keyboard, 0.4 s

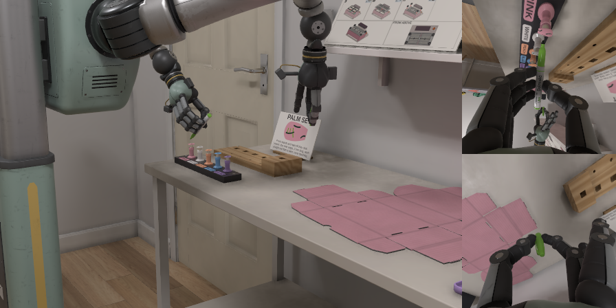R 205 264 1508, 0 99 10, -8 -10 99, 5, tips 0 -12 144, 23 89 140, 0 10 146, -23 78 145. L -94 319 1737, 47 74 -48, 71 1 71, 6, tips 0 13 144, 23 -11 146, 0 -11 146, -23 -11 146. Base. Camera 448, 0 23 97, 100 1 0

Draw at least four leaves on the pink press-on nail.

R> d1 f2 s1 x5 L> x6
